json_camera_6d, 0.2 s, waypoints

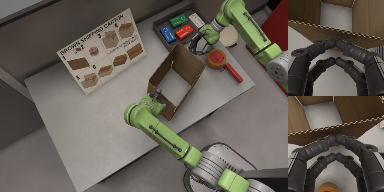R 241 -212 1122, -48 58 66, -57 -78 26, 0, tips 18 -7 146, 18 5 147, -18 5 147, -18 -7 146. L 59 26 1036, 32 -17 93, 82 55 -18, 0, tips 18 6 145, 18 -7 146, -18 -8 145, -18 5 146. Base. Camera 2076, 2 -33 -94
{"right": {"position": [0.241, -0.212, 1.122], "rotation": [-0.661, 0.254, -0.706, -0.574, -0.777, 0.258], "gripper": 0.000, "thumb": [0.018, -0.007, 0.146], "index": [0.018, 0.005, 0.147], "middle": [-0.018, 0.005, 0.147], "ring": [-0.018, -0.007, 0.146]}, "left": {"position": [0.059, 0.026, 1.036], "rotation": [0.480, -0.818, -0.315, 0.816, 0.549, -0.180], "gripper": 0.000, "thumb": [0.018, 0.006, 0.145], "index": [0.018, -0.007, 0.146], "middle": [-0.018, -0.008, 0.145], "ring": [-0.018, 0.005, 0.146]}, "base": [0.000, 0.000, 0.000]}

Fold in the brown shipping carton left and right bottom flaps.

{"right": {"position": [0.224, -0.191, 1.110], "rotation": [-0.608, 0.317, -0.728, -0.656, -0.717, 0.236], "gripper": 0.000, "thumb": [0.018, -0.003, 0.145], "index": [0.018, 0.000, 0.144], "middle": [-0.018, 0.000, 0.145], "ring": [-0.018, -0.002, 0.145]}, "left": {"position": [0.078, 0.003, 1.041], "rotation": [0.480, -0.817, -0.319, 0.817, 0.549, -0.178], "gripper": 0.000, "thumb": [0.018, 0.003, 0.145], "index": [0.018, -0.004, 0.145], "middle": [-0.018, -0.004, 0.144], "ring": [-0.018, 0.002, 0.144]}, "base": [0.000, 0.000, 0.000]}
